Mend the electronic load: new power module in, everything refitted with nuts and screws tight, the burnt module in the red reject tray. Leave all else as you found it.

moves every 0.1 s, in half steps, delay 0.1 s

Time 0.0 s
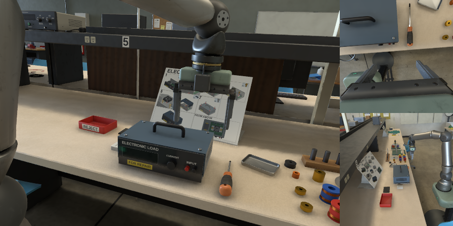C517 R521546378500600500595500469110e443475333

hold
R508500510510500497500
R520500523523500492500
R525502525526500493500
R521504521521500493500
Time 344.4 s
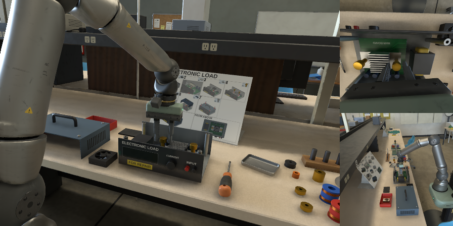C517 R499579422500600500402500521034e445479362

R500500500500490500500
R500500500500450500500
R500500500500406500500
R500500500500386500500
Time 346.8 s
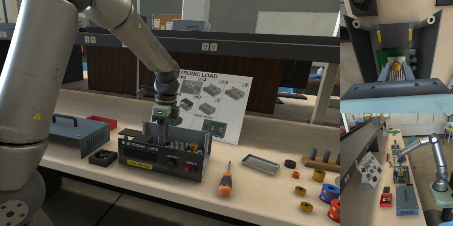C517 R499579422500600500518500598034e454478356

R500500500500390500500
R500500500500432500500
R500500500500476500466
hold
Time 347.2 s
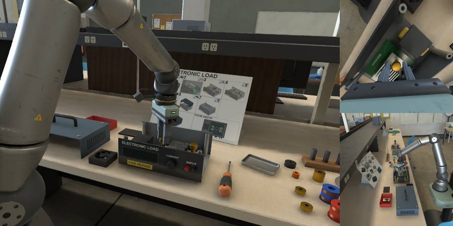C517 R499579422500600500455500590033e456479355

hold
hold
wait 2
R500500500500550500500
R500500500500600500500
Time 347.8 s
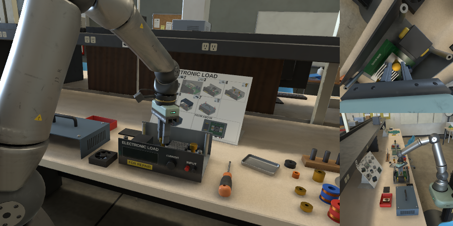C517 R499579422500600500459500591024e456479355

R500500500500618500500
R500500500500618500500
R500500500500618500500
R500500500500618500500
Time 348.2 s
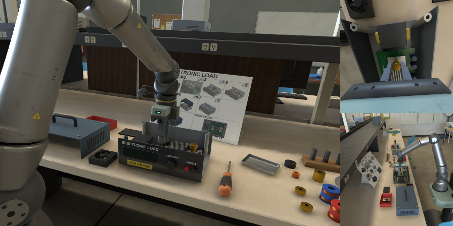C517 R499579422500600500545500589024e454478356

R500500500500618500500
R500500500500616500500
R500500500498618501500
R500500500498618501500
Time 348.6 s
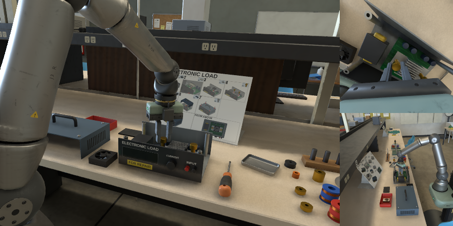C517 R499579422500600500598500521024e452478357

R500500500500618500500
R500500500500618500500
R500500500500618500500
R500500500500618500500
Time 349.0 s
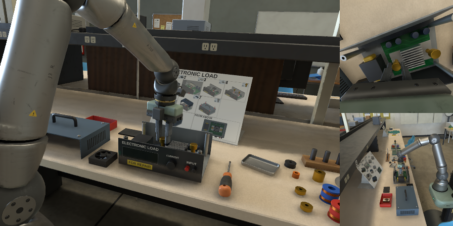C517 R499579422500600500577500436024e450478359

R502500499500618500500
R502500499500618500500
R502500499500618500500
R502500499500618500500e499500503
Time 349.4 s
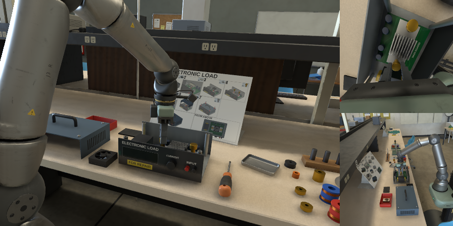C517 R499579422500600500499500400024e448478360

R502500499500618500500
R502500499500618500500
R502500499500618500500
R502500499500618500500
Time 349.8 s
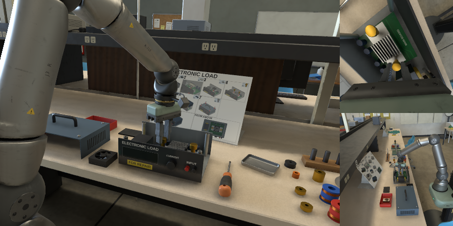C517 R499579422500600500421500439024e447478361

R502500499500618500500
R502500499500610500500
R502500499500568500500
R502500499500524500510
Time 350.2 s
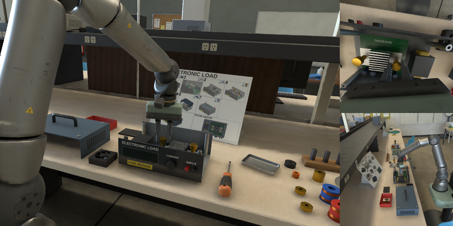C517 R499579422500600500401500516024e446478362

hold
R500500500500490500500
R498500501500448500500
R498500501500406500500
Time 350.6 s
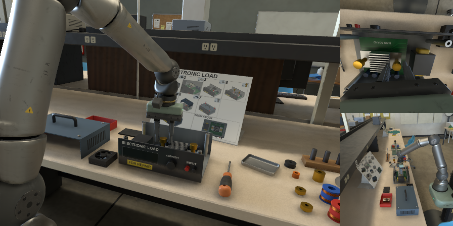C517 R499579422500600500401500513034e446478362

R500500500500386500500
R500500500500382500500
R500500500501382502500
R500500500500382500500
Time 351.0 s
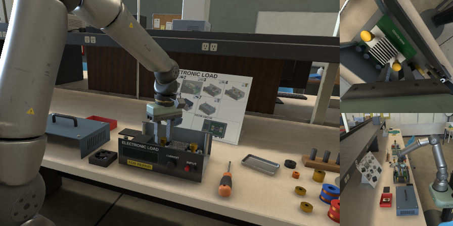C517 R499579422500600500425500434034e447478361

R500500500500384500500
R500500500500384500500
R500500500500382500500
R500500500500382500500
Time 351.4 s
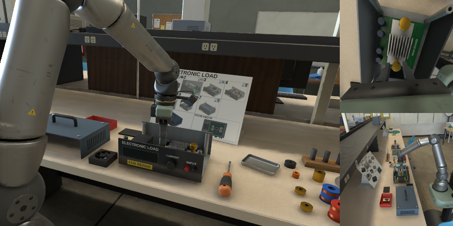C517 R499579422500600500505500400034e449478360

R500500500500382500500
R500500500500382500500
R500500500500382500500
R500500500500382500500
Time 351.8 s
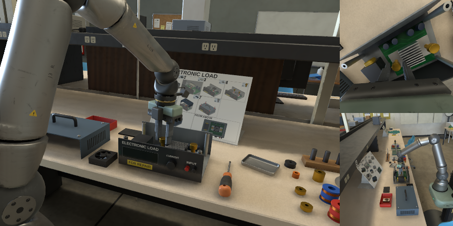C517 R499579422500600500581500441034e450478359

R500500500500382500500
R500500500500382500500
R500500500500382500500
R500500500500382500500
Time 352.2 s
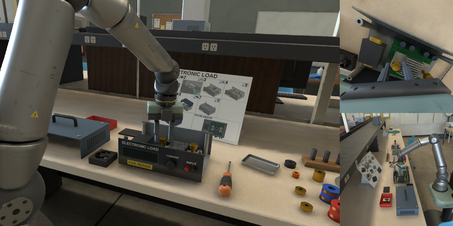C517 R499579422500600500596500527034e452478358

R500500500500382500500
R500500500500382500500e512502489
R500500500500382500500
R502500499502384499500
